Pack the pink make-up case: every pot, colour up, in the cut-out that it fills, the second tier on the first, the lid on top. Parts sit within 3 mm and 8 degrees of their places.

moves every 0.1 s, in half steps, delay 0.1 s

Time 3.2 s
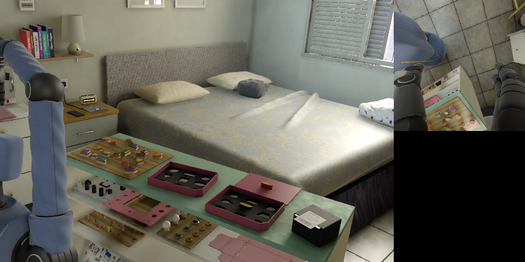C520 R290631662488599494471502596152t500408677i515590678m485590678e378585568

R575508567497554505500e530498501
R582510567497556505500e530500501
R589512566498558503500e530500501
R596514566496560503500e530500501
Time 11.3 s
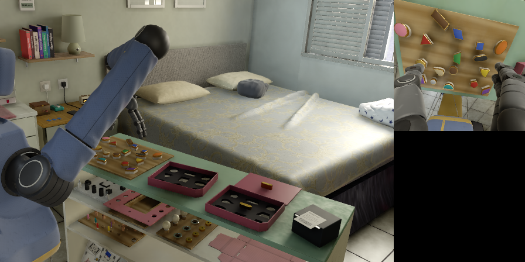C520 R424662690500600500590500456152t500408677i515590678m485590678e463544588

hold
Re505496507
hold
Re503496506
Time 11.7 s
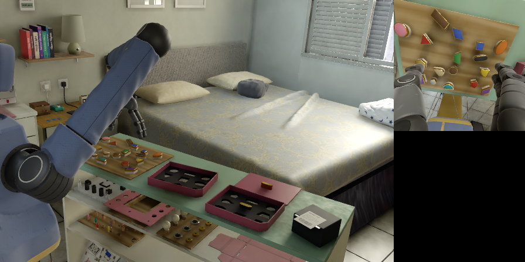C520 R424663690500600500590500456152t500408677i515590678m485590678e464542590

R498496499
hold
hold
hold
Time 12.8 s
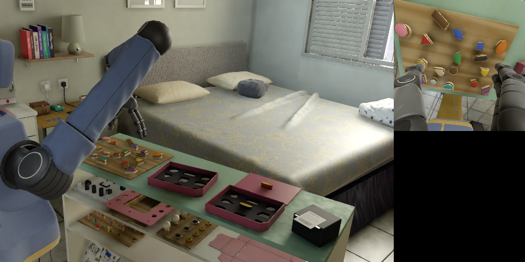C520 R424662690500600500590500456152t500408677i515590678m485590678e465541590

Re508494511
Re508492511
Re507492513
Re507492513
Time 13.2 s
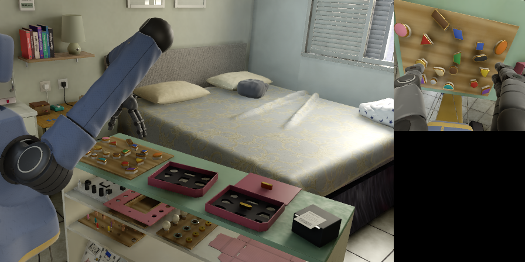C520 R424662690500600500590500456152t500408677i515590678m485590678e466538592

Re508490514
Re509488517
Re509488517
Re509488517
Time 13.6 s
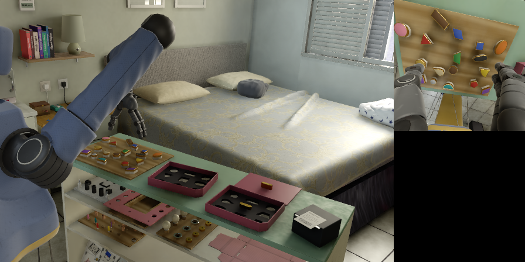C520 R424662690500600500590500456152t500408677i515590678m485590678e468535594

Re508486518
Re510486519
Re510486519
R497498498e510486519
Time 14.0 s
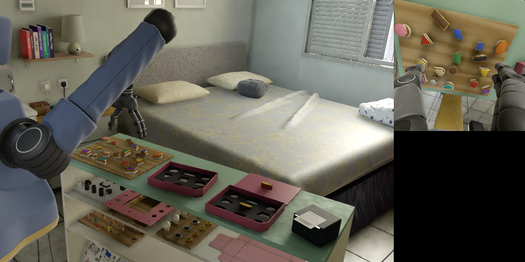C520 R424662690500600500590500455152t500408677i515590678m485590678e469531597

Re510486519
Re508486518
Re507486520
Re507486520
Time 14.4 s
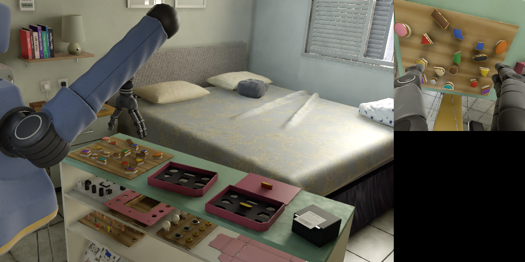C520 R424662690500600500590500456152t500408677i515590678m485590678e471527601

Re507486520
Re507488520
Re507488520
Re505486519
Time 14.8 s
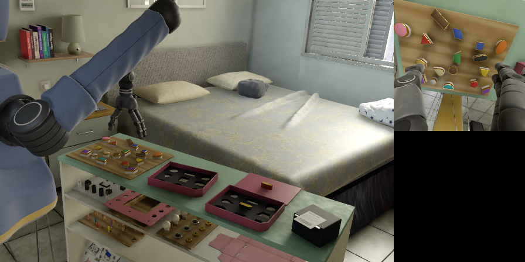C520 R424663690500600500590500456152t500408677i515590678m485590678e472523605

Re505488519
Re506490517
Re506490517
Re505490519
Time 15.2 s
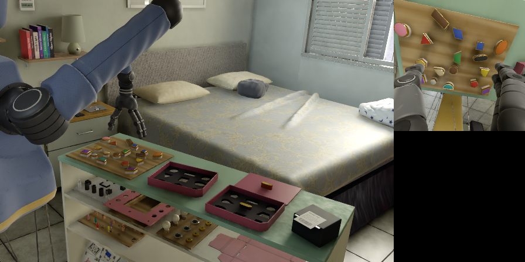C520 R424662690500600500590500456152t500408677i515590678m485590678e473519608

Re505488519
R497498498e504488518
Re504490518
Re504490518
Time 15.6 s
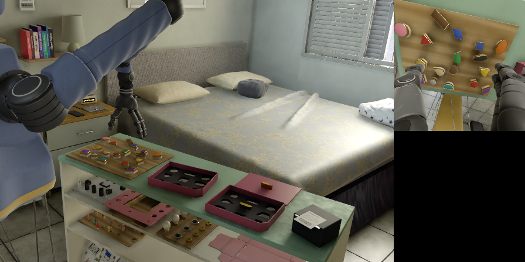C520 R424663690500600500590500456152t500408677i515590678m485590678e474515612

Re504490518
Re504490518
R498496499e502490517
Re502492513
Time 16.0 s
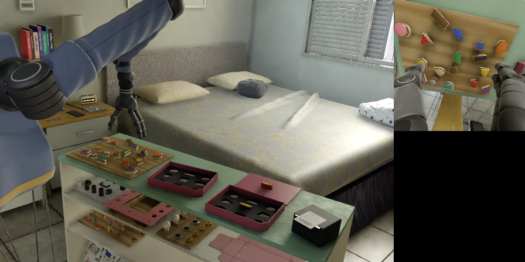C520 R424662690500600500590500456152t500408677i515590678m485590678e474511616

Re502496513
Re503498511
Re501498510
R497496498e501500510
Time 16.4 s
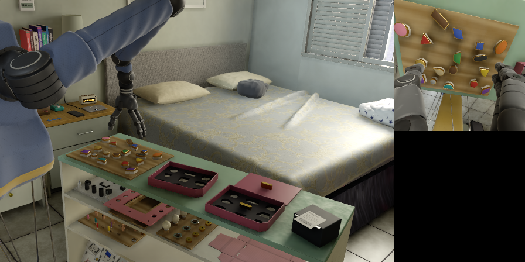C520 R424662690500600500590500456152t500408677i515590678m485590678e475510617

Re501498507
Re501500507
hold
Re501502507
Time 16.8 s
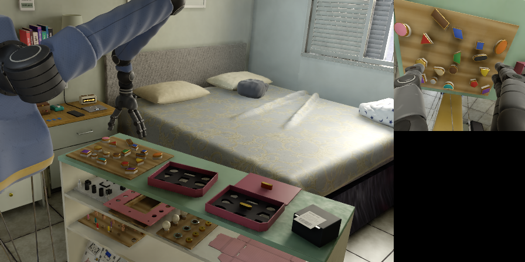C520 R424662690500600500590500456152t500408677i515590678m485590678e475508619

hold
hold
hold
hold
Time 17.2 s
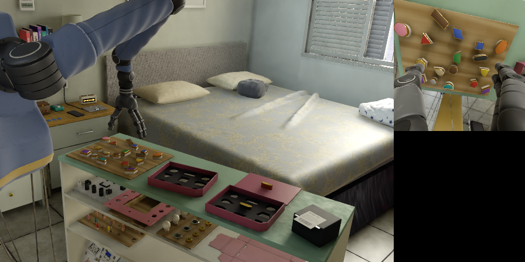C520 R424662690500600500590500456152t500408677i515590678m485590678e475508619

hold
R497504498t500502500i500499500m500499500e508518502
R497512498t500510500i500490500m500490500e514532503
R496518500t500512500i500488500m500488500e515540506
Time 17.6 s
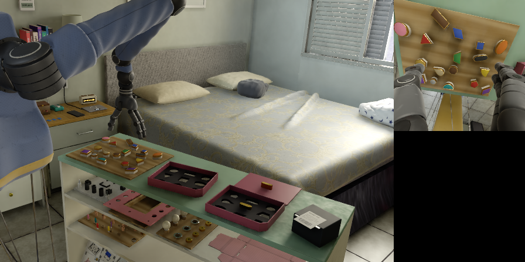C520 R424663690500600500590501456152t500410677i515589678m485589678e475509619

R496516500t500511499i500489499m500489499e516542504
R496520500t500508499i500490499m500490499e519550504
R495526497t500506500i500489500m500489500e521558503
R495532497t500506500i500488500m500488500e511552509
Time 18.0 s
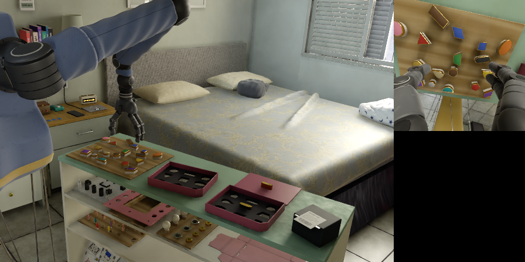C520 R424668690499600500590501455127t500424676i515573678m485573678e479517619

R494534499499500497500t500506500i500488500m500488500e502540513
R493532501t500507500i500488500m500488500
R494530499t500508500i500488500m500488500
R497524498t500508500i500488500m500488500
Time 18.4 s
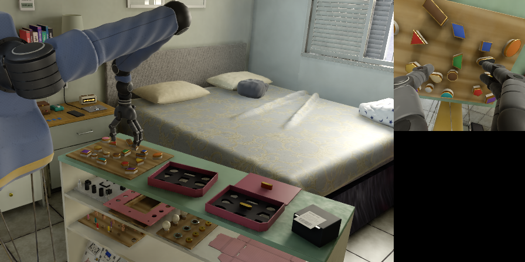C520 R423676690501600500590499455104t500432677i515559678m485559678e480526622

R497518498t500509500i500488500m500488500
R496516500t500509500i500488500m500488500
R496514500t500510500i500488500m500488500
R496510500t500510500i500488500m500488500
